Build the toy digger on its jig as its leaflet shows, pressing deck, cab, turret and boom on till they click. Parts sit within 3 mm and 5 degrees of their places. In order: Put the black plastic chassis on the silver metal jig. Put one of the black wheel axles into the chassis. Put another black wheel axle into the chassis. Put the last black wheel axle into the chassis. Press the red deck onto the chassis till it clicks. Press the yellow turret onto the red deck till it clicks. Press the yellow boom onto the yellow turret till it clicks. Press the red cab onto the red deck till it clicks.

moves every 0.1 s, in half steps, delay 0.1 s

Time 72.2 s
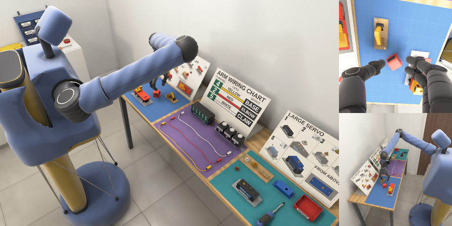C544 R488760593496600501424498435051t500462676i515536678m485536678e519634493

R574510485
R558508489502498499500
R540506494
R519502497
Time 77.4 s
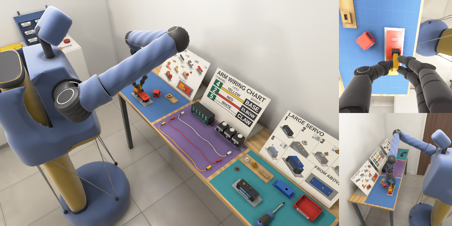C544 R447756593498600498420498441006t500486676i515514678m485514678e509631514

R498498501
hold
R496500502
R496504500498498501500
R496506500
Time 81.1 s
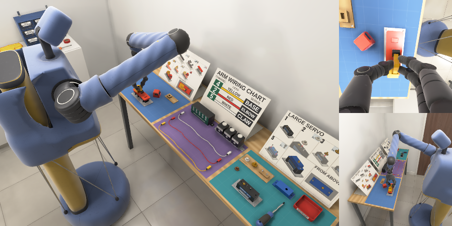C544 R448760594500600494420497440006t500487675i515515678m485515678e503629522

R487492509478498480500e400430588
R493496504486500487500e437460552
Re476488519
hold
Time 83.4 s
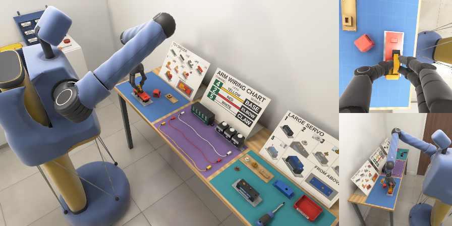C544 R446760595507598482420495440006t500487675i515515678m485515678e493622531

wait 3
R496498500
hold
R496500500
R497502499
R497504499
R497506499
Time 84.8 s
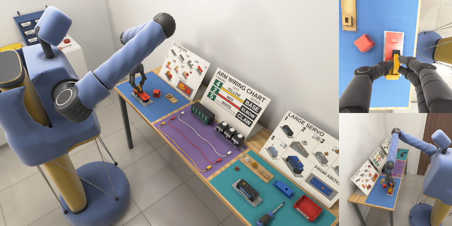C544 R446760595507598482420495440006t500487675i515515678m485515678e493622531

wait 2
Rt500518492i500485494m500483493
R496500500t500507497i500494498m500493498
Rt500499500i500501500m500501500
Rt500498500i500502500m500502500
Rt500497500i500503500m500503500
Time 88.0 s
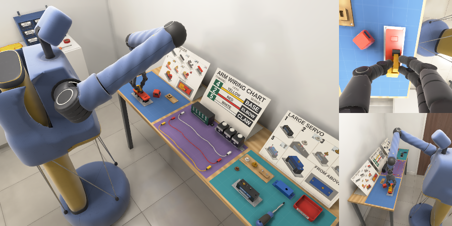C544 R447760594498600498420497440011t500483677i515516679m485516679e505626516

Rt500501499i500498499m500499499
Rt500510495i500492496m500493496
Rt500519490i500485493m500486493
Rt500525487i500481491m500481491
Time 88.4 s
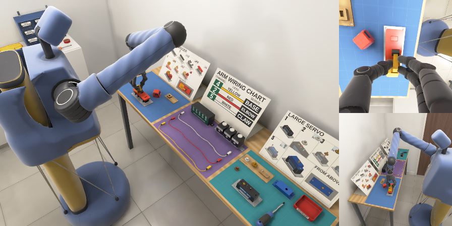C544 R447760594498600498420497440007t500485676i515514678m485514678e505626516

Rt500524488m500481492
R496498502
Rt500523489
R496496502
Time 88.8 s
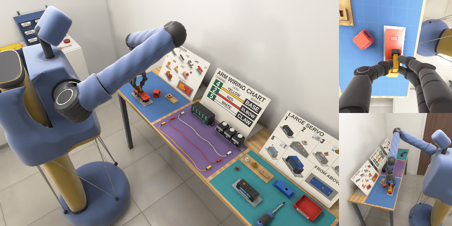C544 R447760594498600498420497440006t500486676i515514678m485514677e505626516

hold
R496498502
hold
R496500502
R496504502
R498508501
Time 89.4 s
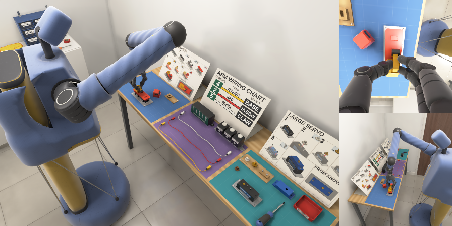C544 R447760594498600498420497440006t500486676i515514678m485514678e505626517

R498510501
R496512502
R496514502
R496516502
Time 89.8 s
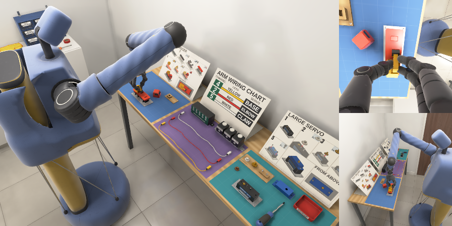C544 R447761594498600498420497440006t500486676i515513677m485514677e506627517

hold
hold
R496502502t500517492i500486494m500486495
R496494502t500506498i500495499m500495499
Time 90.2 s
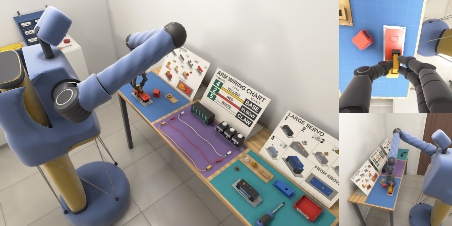C544 R447761594498600498420497440006t500486676i515514677m485514677e506627516

R496494502t500499500i500501500m500501500
Rt500498500i500502500m500502500
Rt500497499i500503499m500503499
Rt500497499i500503499m500503499
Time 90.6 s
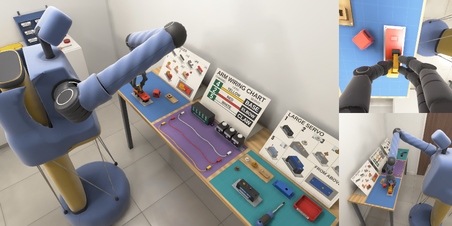C544 R447761594498600498420497440011t500483676i515516678m485516678e505627516

hold
Rt500498500i500503500m500502500
R497496499500498500500t500494501i500506501m500505501
R498478501500496500500t500486501i500514501m500514501e494482494
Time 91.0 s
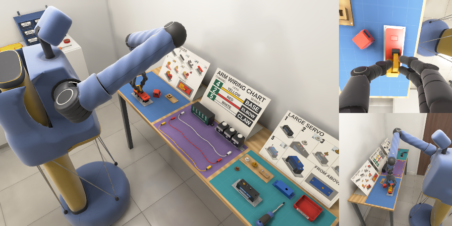C544 R447760594498600498420497439017t500480675i515519677m485519677e505626516

R501460502500494500500t500478501i500521501m500521501
R511448503502486499500t500481500i500519500m500519500
R526450506500478500500m500512500
R545468512500472500500
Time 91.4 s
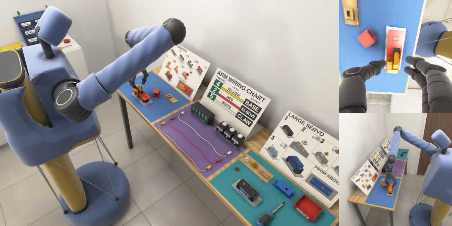C544 R449752594498600499426498433058t500459676i515540678m485539678e504619512

R560492515500470500500
R565512515499468498500e503500494
R563524516499466498500e503504501
R560532515502466499500e505512502
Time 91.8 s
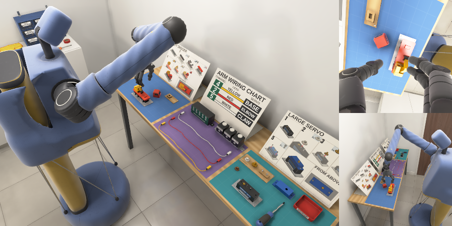C544 R462751597498600498443497418064t500456676i515543678m485542678e505618510

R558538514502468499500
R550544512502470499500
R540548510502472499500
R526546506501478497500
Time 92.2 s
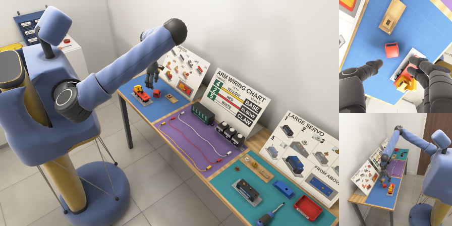C544 R475761600498600498465497406064t500456676i515543678m485542678e506623511

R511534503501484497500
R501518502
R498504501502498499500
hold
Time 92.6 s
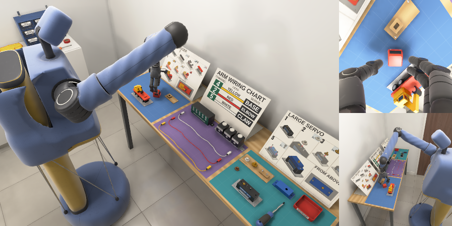C544 R477767601499600498474498403064t500456676i515543678m485542678e507625513

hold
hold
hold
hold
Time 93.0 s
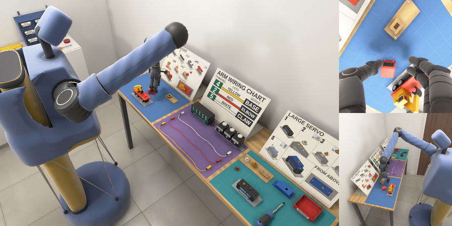C544 R477767601499600498474498403064t500456676i515543678m485542678e507625513

R486496512t500502500i500497500m500498500
R471496527500502500500t500506500i500495500m500495500
R461498537t500502500i500498500m500498500e479506541
R456498540500502500500t500508499i500494499m500493499
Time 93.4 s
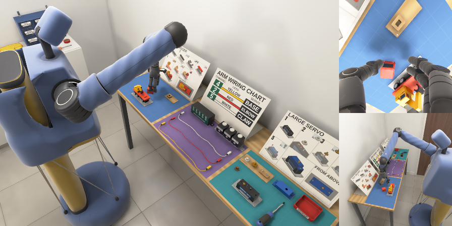C544 R474767604499600498473498404058t500459676i515540678m485540678e504626518

R459498533t500499500i500501500m500501500
R470498525500502500500i500501500
R484498513t500496501
hold
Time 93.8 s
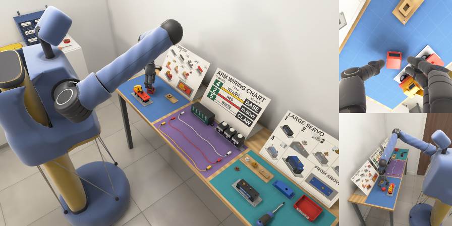C544 R467767611499600498472498404057t500460676i515539678m485539678e501627524

R496498502
hold
hold
hold
R498514501499502498500t500499500i500501500m500501500
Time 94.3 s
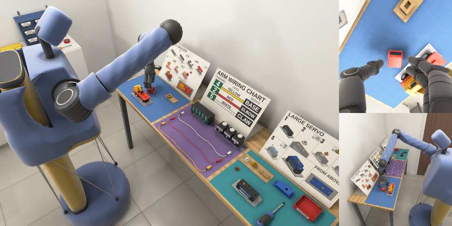C544 R467767611499600498472498404059t500458677i515540678m485540678e501627524

R498530501
R496542502
R498544501
R497540499
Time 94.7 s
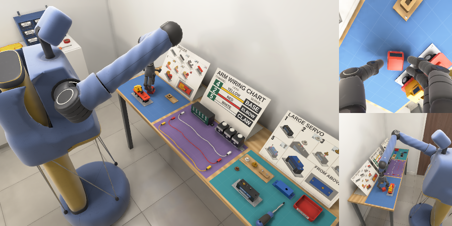C544 R467774611500600498471498404060t500458677i515540678m485540678e502633527

R497530499e503522510
R498512501e502510504
Re501504502
hold
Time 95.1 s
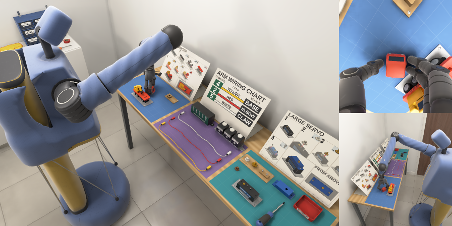C544 R467780611500600498471498404060t500458677i515540678m485541678e502635528

hold
Rt500504500i500496500m500496500
Rt500505500m500495500
Rt500505500i500496500m500495500
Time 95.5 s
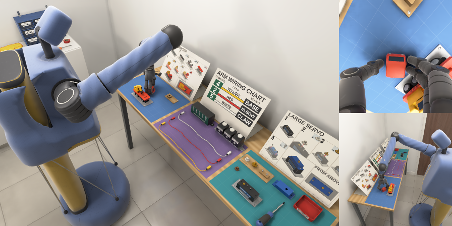C544 R467780611500600498471498404055t500460677i515538678m485538678e502635528

Rt500505500i500496500m500495500
Rt500505500i500496500m500495500
Rt500505500i500496500m500495500
Rt500501500i500500501m500499500
Rt500511497i500493499m500492498
Rt500521493i500485496m500484495
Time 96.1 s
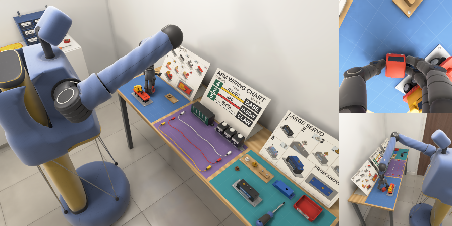C544 R467780611500600498471498404048t500464677i515535678m485534678e502635528

Rt500528490i500479494m500478494
Ri500479494m500479494
Rt500527491i500478494m500478494
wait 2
R497478499500504500500
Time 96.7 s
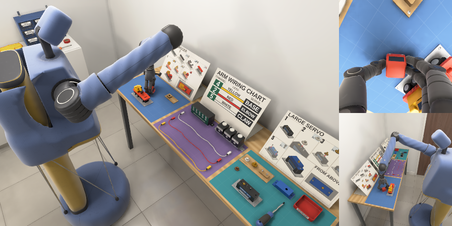C544 R467780611500600498471498404044t500467676i515534678m485533678e502635528

R497454499500508500500
R497430495500516500500
R493416488500522500500
R488410470500528500500e504450457
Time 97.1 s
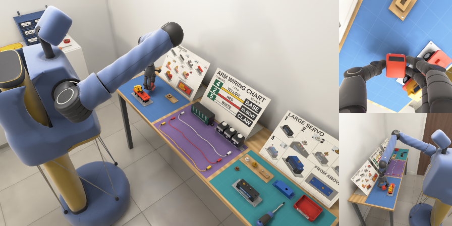C544 R466767610499600499461498408044t500467676i515534678m485533678e502628522

R486410453500534500500e506448447
R479428432498536501500
R476452417498536501500
R476484413497532499500
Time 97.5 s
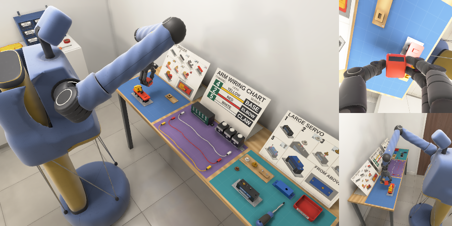C544 R462751596499600500438499421044t500467676i515533678m485533678e506618508

R475512420497530499500
R479540441498526501500
R487556464498522501500e522542495
R492556481496516502500e515540508
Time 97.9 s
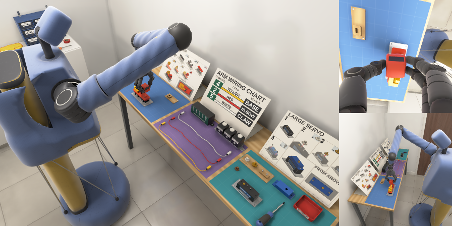C544 R459759582499600499424499435044t500467676i515533678m485533678e511624502

R494542494498510501500
R497522499
R497506499
hold
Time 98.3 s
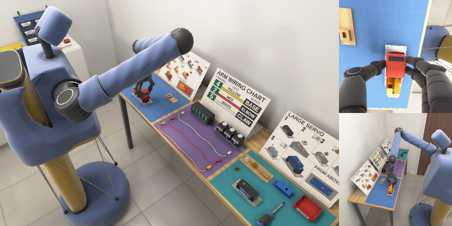C544 R459765582499600499421498439044t500467676i515533678m485533678e513628504

hold
hold
R500500500
R499502498
R499504498
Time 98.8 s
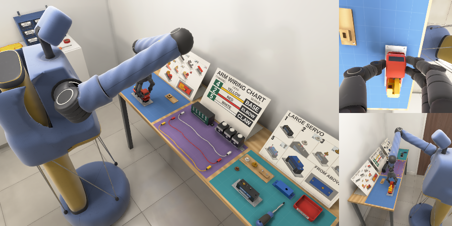C544 R459765581499600499421498439044t500467676i515533678m485533678e513628503

R497504499
R497506499
R498506501
R498506501
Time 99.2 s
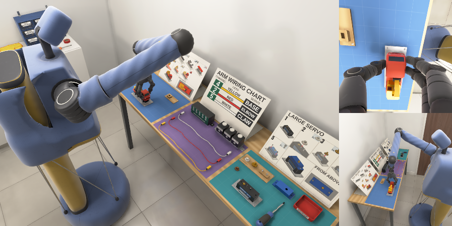C544 R459767581499600499421498439044t500467676i515534678m485533678e513629504

R498506501
hold
hold
hold
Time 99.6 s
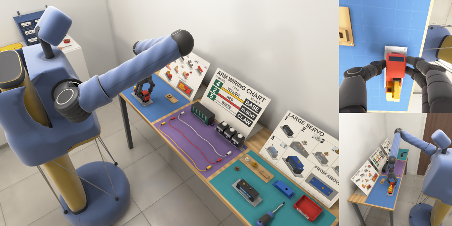C544 R459768581499600499421498439044t500467676i515534678m485533678e513630504

R498502501
R498506501
R498508501
R498512501
R498516501
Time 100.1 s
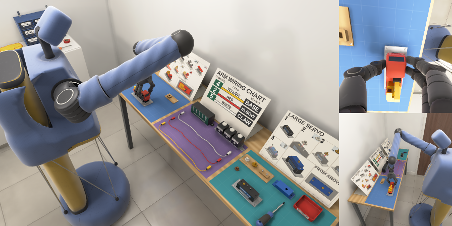C544 R459768581499600499421498439044t500467676i515534678m485533678e514631504

R497518499
hold
hold
R498506501t500514496i500489498m500489498
R498498501t500500501i500499500m500499500
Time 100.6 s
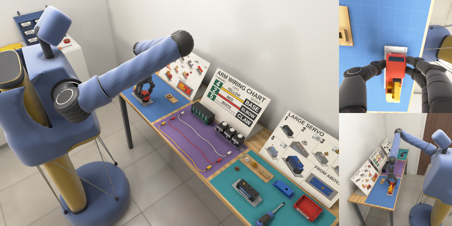C544 R459768581498600498421498439044t500467676i515534678m485533678e514631504

R497496499t500498500i500501500m500501500
R497498499t500497500i500502500m500502500
Rt500497499i500503500m500503500
Rt500497500i500503500m500503500
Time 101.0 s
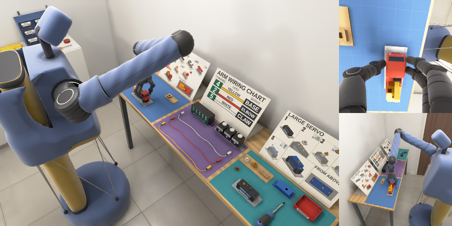C544 R459768581499600498421498439052t500463676i515537678m485537678e514631504

Rt500498500
R498494501t500496500i500503500m500504500
R498476501t500488500i500511500m500512500
R498452501t500487500i500512500m500512500e491466487
R497428499e488450477
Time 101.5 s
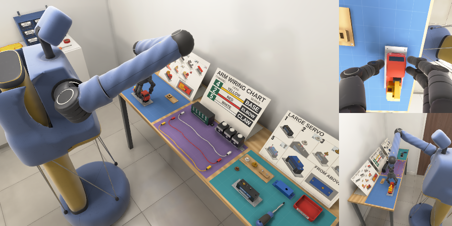C544 R459765581499600499421498439067t500455676i515544678m485544678e513627503

R496412502e487444471
R496410502e486446469
R498416501e485450472
R498432501
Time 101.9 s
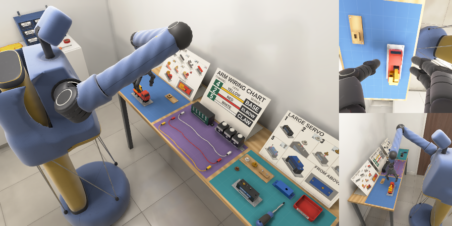C544 R459747581499600499421499439079t500448676i515550678m485550678e509614496

R498450501
R498472501
hold
hold
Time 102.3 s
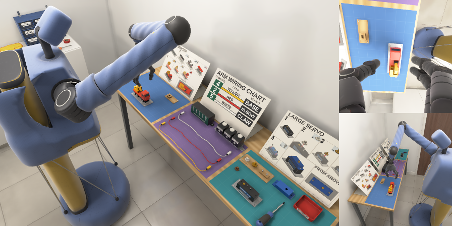C544 R459738581499600499421498439079t500448676i515550678m485550678e508611494

hold
hold
R496498500
hold
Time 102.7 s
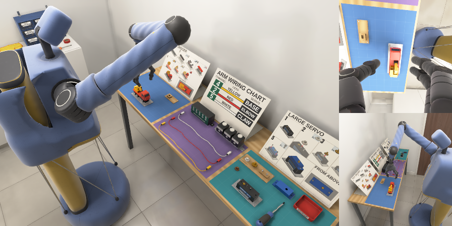C544 R459738581499600499421498439079t500448676i515550678m485550678e508611494

hold
hold
hold
hold
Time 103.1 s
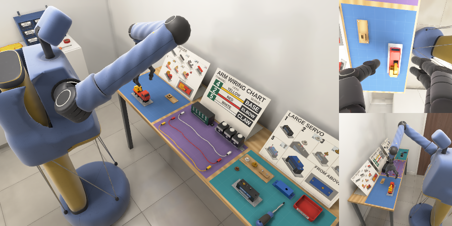C544 R459738581499600499421498439079t500448676i515550678m485550678e508611494

hold
hold
hold
hold
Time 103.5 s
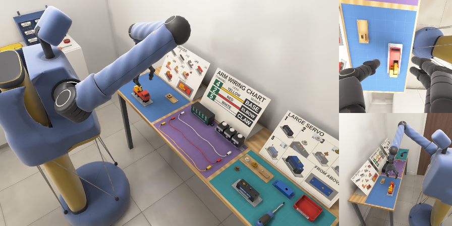C544 R459738581499600499421498439079t500448676i515550678m485550678e508611494

done
